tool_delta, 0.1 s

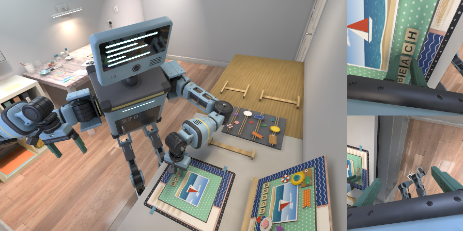R -453 573 505, 21 97 -13, -98 22 4, 110. L -32 793 538, 0 100 0, -88 0 47, 23. Base. Camera 819, -4 63 77, 100 7 0

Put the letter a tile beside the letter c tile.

R500500500 L500500503500500500494 B500500500
